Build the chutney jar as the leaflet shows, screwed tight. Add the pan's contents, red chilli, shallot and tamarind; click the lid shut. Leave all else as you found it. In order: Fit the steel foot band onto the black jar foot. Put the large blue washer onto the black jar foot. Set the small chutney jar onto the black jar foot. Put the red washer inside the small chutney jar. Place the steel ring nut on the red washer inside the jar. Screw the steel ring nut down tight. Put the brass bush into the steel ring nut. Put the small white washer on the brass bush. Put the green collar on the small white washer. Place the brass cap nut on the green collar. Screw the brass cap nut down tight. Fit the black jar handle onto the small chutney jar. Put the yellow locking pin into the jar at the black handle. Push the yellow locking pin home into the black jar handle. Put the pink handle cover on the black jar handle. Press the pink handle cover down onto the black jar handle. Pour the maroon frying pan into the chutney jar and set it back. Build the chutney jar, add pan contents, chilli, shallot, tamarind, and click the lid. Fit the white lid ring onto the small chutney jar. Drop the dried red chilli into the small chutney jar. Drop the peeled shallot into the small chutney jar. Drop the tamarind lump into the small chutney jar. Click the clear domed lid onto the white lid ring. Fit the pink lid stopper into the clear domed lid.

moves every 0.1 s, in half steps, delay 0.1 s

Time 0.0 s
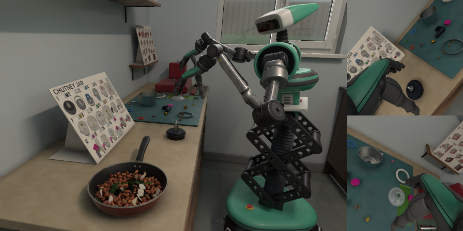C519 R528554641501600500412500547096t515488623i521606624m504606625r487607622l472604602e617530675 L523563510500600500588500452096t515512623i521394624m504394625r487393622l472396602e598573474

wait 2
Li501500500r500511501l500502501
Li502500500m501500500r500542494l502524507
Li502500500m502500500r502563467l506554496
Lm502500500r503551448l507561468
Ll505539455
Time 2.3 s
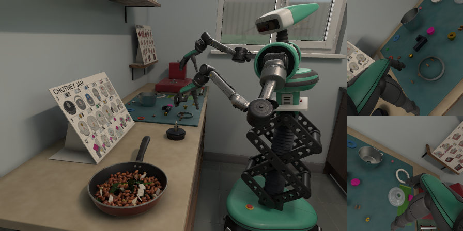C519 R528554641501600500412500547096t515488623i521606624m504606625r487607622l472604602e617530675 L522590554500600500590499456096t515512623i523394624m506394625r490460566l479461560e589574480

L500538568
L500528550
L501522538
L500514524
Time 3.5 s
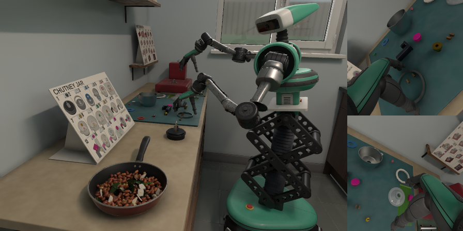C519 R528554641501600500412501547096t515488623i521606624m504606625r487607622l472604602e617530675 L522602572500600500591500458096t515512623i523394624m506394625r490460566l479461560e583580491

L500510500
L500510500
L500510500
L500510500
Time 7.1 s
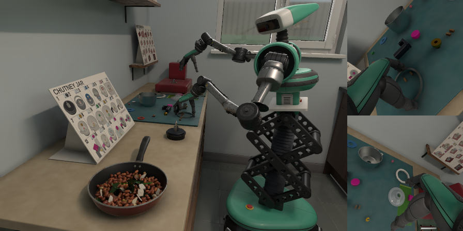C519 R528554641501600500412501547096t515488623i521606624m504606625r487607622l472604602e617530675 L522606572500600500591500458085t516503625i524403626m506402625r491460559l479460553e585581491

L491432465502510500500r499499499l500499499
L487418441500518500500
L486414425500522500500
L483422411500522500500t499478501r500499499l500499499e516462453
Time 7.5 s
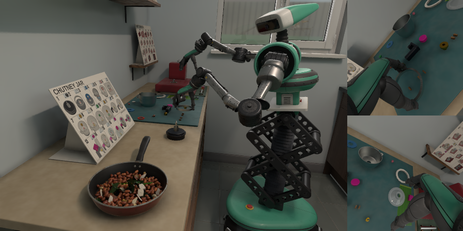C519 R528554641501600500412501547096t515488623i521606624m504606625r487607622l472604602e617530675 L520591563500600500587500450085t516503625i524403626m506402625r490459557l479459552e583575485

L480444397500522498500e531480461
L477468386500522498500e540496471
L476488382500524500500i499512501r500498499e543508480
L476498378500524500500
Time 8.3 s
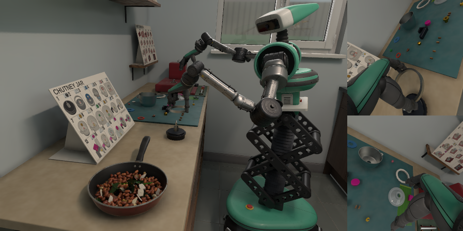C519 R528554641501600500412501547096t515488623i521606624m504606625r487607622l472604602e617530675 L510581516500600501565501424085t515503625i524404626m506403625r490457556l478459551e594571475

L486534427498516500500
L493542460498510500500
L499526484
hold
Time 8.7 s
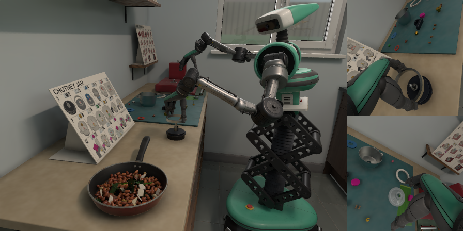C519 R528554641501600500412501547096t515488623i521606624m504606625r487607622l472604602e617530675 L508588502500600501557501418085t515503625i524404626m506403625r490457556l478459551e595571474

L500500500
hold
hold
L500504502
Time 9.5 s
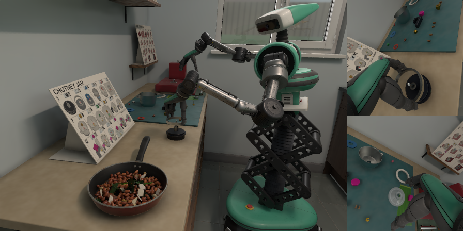C519 R528554641501600500412501547096t515488623i521606624m504606625r487607622l472604602e617530675 L508590502499600500558501418085t515503625i524404626m506403625r490457556l478459551e596572474

L502510502
L500510502
L500510500
L500510500
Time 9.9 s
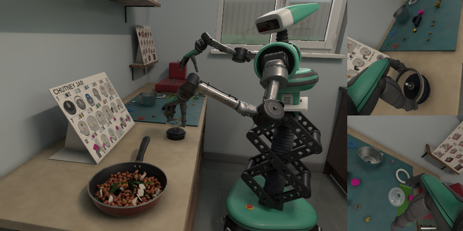C519 R528554641501600500412501547096t515488623i521606624m504606625r487607622l472604602e617530675 L508592502499600500558501418085t515503625i524404626m506403625r490457556l478459551e597573475

L500510500
L500510500
L502510500
L502510500
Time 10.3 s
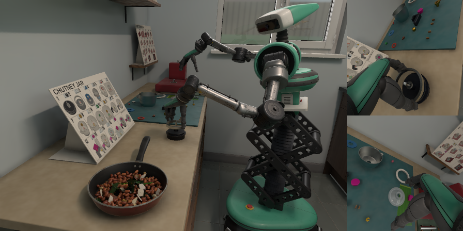C519 R528554641501600500412501547096t515488623i521606624m504606625r487607622l472604602e617530675 L508594502499600500558501418085t515503625i524404626m506403625r490457556l478459551e597574475

L500510500
L500510500
L500510500
L500510500
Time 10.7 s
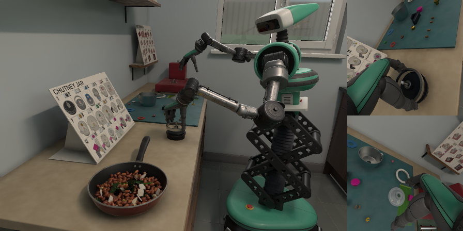C519 R528554641501600500412501547096t515488623i521606624m504606625r487607622l472604602e617530675 L508597502499600500558501418085t515503625i524404626m506403625r490457556l478459551e598574475

L500510500
L502510500
L502510500t502478501i498512501
L500510500
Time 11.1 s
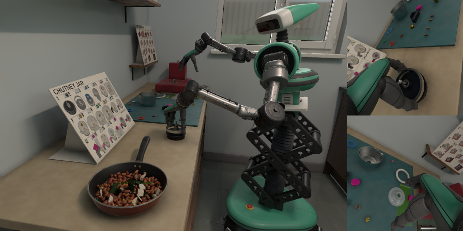C519 R528554641501600500412501547096t515488623i521606624m504606625r487607622l472604602e617530675 L508599502499600500558501418085t515503625i524404626m506403625r490457556l478459551e599575476

L500510500
L500510500
L502508500
L502506500
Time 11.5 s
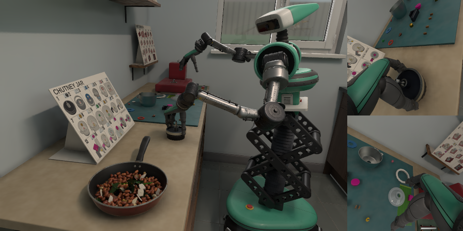C519 R528554641501600500412501547096t515488623i521606624m504606625r487607622l472604602e617530675 L508602502499600500558501418085t516503624i523404625m506403625r490457556l478459551e599576476

L500504500t499478501m501512500
L500504500
L500504500
L500506500
L500500500
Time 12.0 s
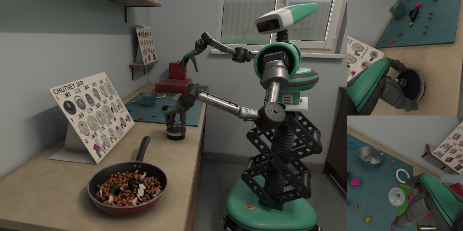C519 R528554641501600500412500547096t515488623i521606624m504606625r487607622l472604602e617530675 L508602502498600501558502418085t515504624i523404625m506403625r490457556l478459551e600576476

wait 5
Lt500487501i500506501m500506500
Lt500499500i500501500m500501500
Lt500501500i500499500m500499500
Lt500501500i500498500m500498500
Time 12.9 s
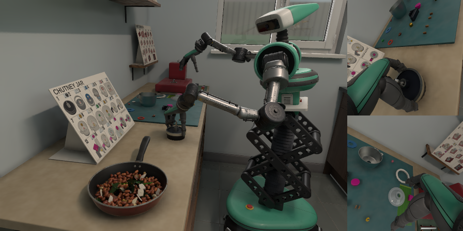C519 R528554641501600500412501547096t515488623i521606624m504606625r487607622l472604602e617530675 L508602502499600501558501418088t515505624i524403625m506402625r490457556l478459551e599576476

Lt500501500i500498500m500498500
Lt500502500i500498500m500497500
Lt500503500i500496500m500496500r500501502l500501502
L500498500r500502506l501502505
Lr500501504l500501504
Lr500503504
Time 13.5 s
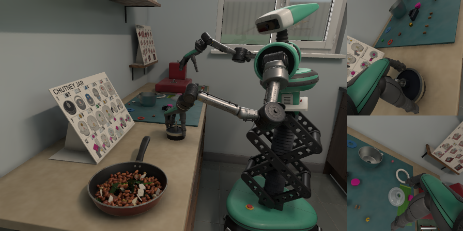C519 R528554641501600500412501547096t515488623i521606624m504606625r487607622l472604602e617530675 L508602502499600500558501418096t515510624i524397625m506397625r490459560l479460554e599576476

Lr500502504l500500502
hold
hold
Lr500500502l500500502
L500490500
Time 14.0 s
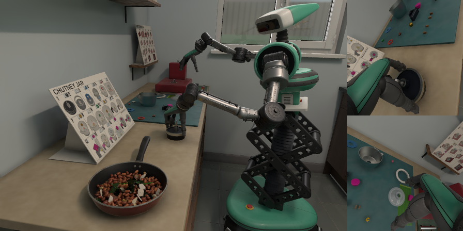C519 R528554641501600500412501547096t515488623i521606624m504606625r487607622l472604602e617530675 L508602502499600500558501418096t515510624i524397625m506397625r490461564l478460557e599576476

L500470500r500499501
L500452500r500499501l501500501
L502442500
L500438500
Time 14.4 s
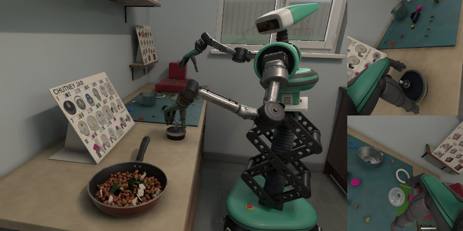C519 R528554641501600500412501547096t515488623i521606624m504606625r487607622l472604602e617530675 L508597502499600500558501418096t515510624i524397625m506397625r490460566l478460559e598574475

L500434500l500501501
L500436500
L500440500
L500454500
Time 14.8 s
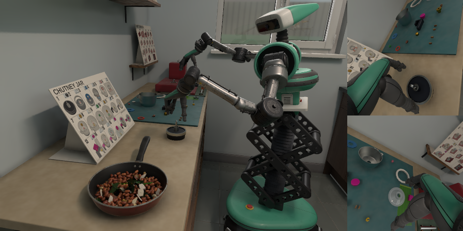C519 R528554641501600500412501547096t515488623i521606624m504606625r487607622l472604602e617530675 L508584502499600500557501418096t515510624i524397625m506397625r490460566l479461560e595570474

L500476500
hold
hold
hold
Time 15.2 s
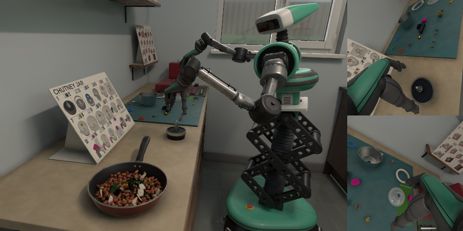C519 R528554641501600500412501547096t515488623i521606624m504606625r487607622l472604602e617530675 L508578502499600500557501418096t515510624i524397625m506397625r490460566l479461560e592568473

B500501493
B499502480
B498503465
L502498500 B498504451
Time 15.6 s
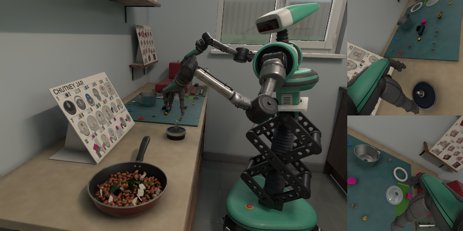C519 R530554645501600500414501551096t515488623i521606624m504606625r487607622l472604602e620530676 L505578508499600500554501416096t515510624i524397625m506397625r490460566l479461560e590568474

B498505440
B498506432
B497507428
B497507427
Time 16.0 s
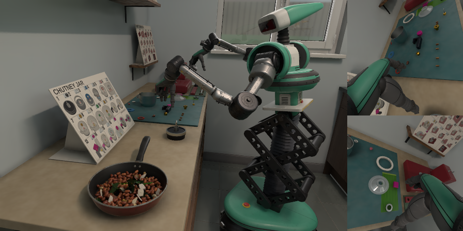C519 R546554665501600500425501566096t515488623i521606624m504606625r487607622l472604602e638530678 L496577534499600501538501408096t515510624i524397625m506397625r490460566l479461560e574568485

B497506430
B498505437
B498504448
B499504461
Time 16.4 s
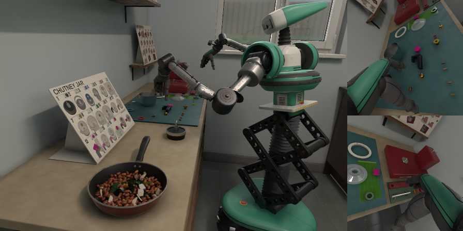C519 R566554682501600500439500579096t515488623i521606624m504606625r487607622l472604602e660530677 L492577563499600501519501402096t515510624i524397625m506397625r490460566l479461560e558568501

B499503475
hold
hold
hold
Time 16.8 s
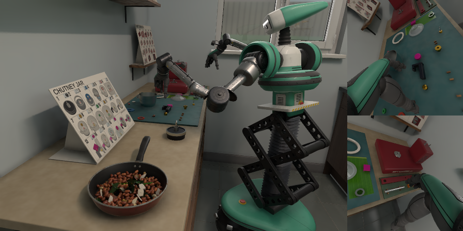C519 R572554686501600500444501583096t515488623i521606624m504606625r487607622l472604602e668530676 L491578573499600501513501401096t515510624i524397625m506397625r490460566l479461560e553568508

hold
hold
hold
L488506503500492500500t500494501i500503500m501504500
L475512510500482500500t500489501i500509500m501510500
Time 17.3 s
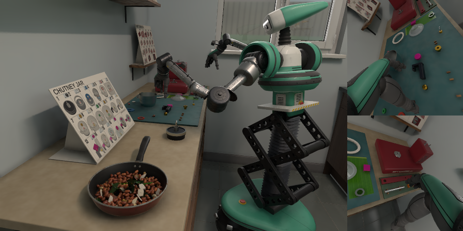C519 R572554686501600500444501583096t515488623i521606624m504606625r487607622l472604602e668530676 L491578573499600501513501401096t515510624i524397625m506397625r490460566l479461560e553568508

L459518515500472500500t500487500i500511500m500512500
L447524518500464500500t500499500i500499500m500501500
L434530523500454500500t500492500i500503500m500504500r500500498l500499499
L422536528500444502500t500497500m500504500r499500500l500499500
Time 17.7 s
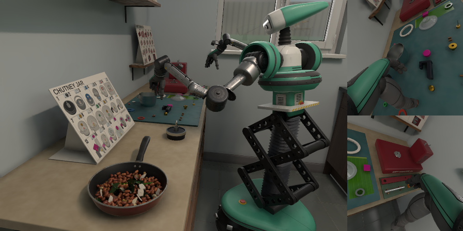C519 R572554686501600500444500583096t515488623i521606624m504606625r487607622l472604602e668530676 L483581575500600500532500405076t515498625i524406626m506407625r490460566l479461560e551567509

L416540533500440502500t500498499i500503499m500505500r499500500
L414540533500440502500t500500499i500503499m500503500r500500501
L414538531500440502500t500493500i500503500m500504500r500500499l501500499
L414538531500440502500t500499500i500502500m500501500r501500500l501501500
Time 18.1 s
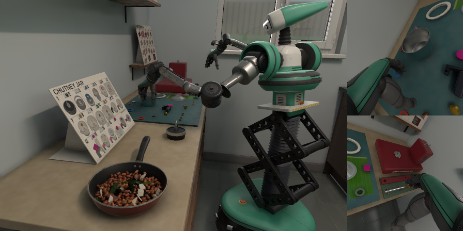C519 R572554686501600500444500583096t515488623i521606624m504606625r487607622l472604602e668530676 L466590582501600500568499426071t515496624i524409625m506411625r490460566l478460560e545564515

L416538531500440502500t500501500
L420536531500442502500
L434528527498454504500m500499500
L452520522498466504500
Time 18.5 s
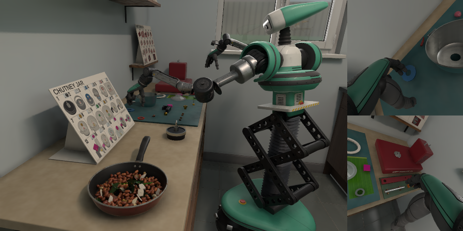C519 R572554686501600500444500583096t515488623i521606624m504606625r487607622l472604602e668530676 L448598588502600500592498461068t515494624i524411625m506412625r491460566l479461560e539562531

L465514515498474504500
L475510512500480502500
L487506507500488502500
hold
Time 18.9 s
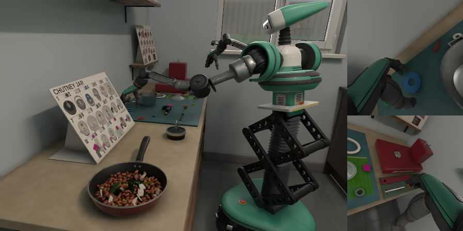C519 R572554686501600500444500583096t515488623i521606624m504606625r487607622l472604602e668530676 L440602591501600500598499481069t515495624i524411625m506411625r491460566l479461560e536560544

hold
L500498500
hold
L500502500
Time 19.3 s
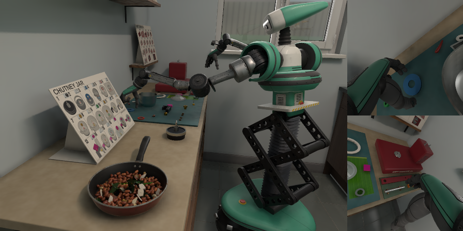C519 R572554686501600500444501583096t515488623i521606624m504606625r487607622l472604602e668530676 L439602592501600500599499483069t515495624i524411625m506411625r491460566l479461560e536560545

L498514502
L496522504
L496516504
L498506502
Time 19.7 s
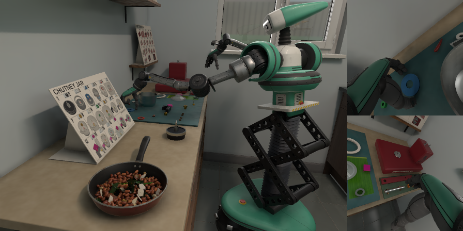C519 R572554686501600500444501583096t515488623i521606624m504606625r487607622l472604602e668530676 L439606592501600500599499483069t515495624i524411625m506411625r491460566l479461560e536560546

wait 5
L500500500
L500502500
hold
L500502500
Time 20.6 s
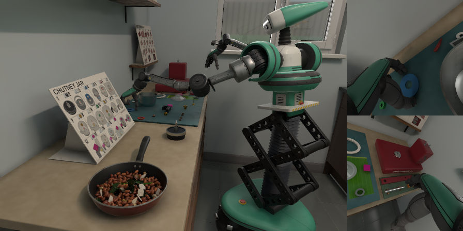C519 R572554686501600500444501583096t515488623i521606624m504606625r487607622l472604602e668530676 L438606593501600500599499483069t515495624i524411625m506411625r491460566l479461560e536560547

L502504500
hold
hold
hold
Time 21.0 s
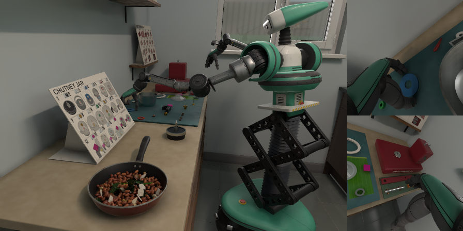C519 R572554686501600500444500583096t515488623i521606624m504606625r487607622l472604602e668530676 L439606593500600500599500483069t515495624i524411625m506411625r491460566l479461560e536561547

Lt500494500i500506500m500505500
L500502498500500500500
Li500506500
Lt500495500i500505500m500505500
L500504500t500495500i500505500m500505500
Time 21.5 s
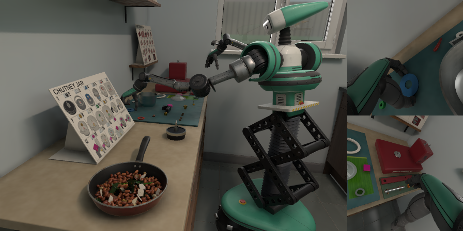C519 R572554686501600500444501583096t515488623i521606624m504606625r487607622l472604602e668530676 L439606592500600500599500483060t515491624i524417625m506415625r491460566l479461560e536561546

Lt500495500i500505500
Lt500495500i500505500m500505500
Lt500495500i500505500m500505500
Lt500495500i500505500
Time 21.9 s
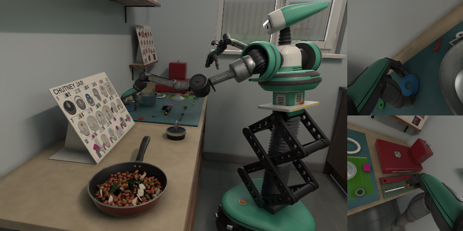C519 R572554686501600500444500583096t515488623i521606624m504606625r487607622l472604602e668530676 L439606593500600500599500483052t515488624i524422625m506421625r491460566l479461560e536561547

Lt501500500i500499500m500504500
Li500499500m500501500
Lt501491500i499504500m500503500r499500499l500500499
Lr499500498l500499498
Lr500500497
L500504500t500491499i500505499m500504499l500499498
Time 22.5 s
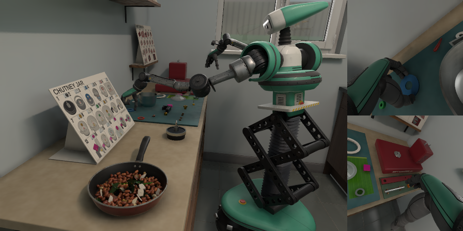C519 R572554686501600500444500583096t515488623i521606624m504606625r487607622l472604602e668530676 L439606593500600500599500483048t515487625i523424626m506424625r490460565l479461558e536561547

hold
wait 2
L500500500r500499499l500500499
hold
L500500500t501493500i500504500m500504500
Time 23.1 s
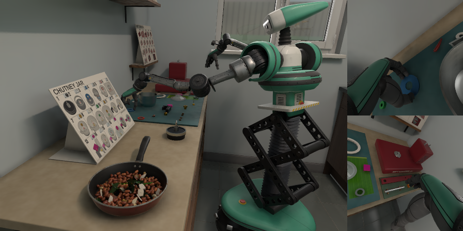C519 R572554686501600500444500583096t515488623i521606624m504606625r487607622l472604602e668530676 L439606593500600500599500483041t515482624i524427625m506426625r490459562l478460556e536561547

L500498500t501493499m500504499r499500499
L500496500t501492499i500503500m500505499l501500499
L500494500t501491499r500500498
L500488500t501490498i499504499m500506498l500500498
L500484500t501488498r500499498
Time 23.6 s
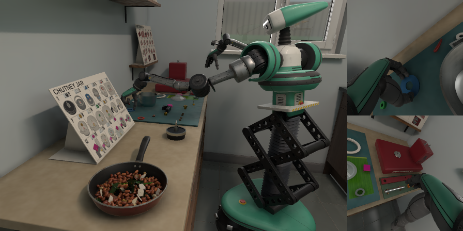C519 R572554686501600500444501583096t515488623i521606624m504606625r487607622l472604602e668530676 L439605593500600500599500483040t515482624i524428625m506426625r490459561l479460555e536560546

L500484500t501487498i499505499m500507498
L500488500
Lt502485497i500506499m500508498r500499499l501499499
Lt502484497i499507499r500499498
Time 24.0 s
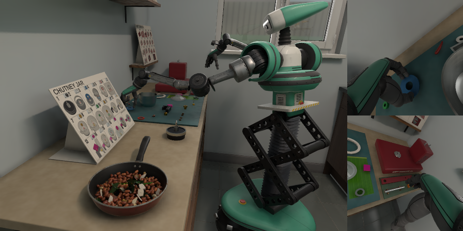C519 R572554686501600500444501583096t515488623i521606624m504606625r487607622l472604602e668530676 L438603593500600500599500483039t514481624i523428625m507426625r490458559l478460554e536560546

L502498500t502483496m499509497l500499499
Lt502482496i499508498m499510497l500499499
Lt502480496r500500499
L502500498
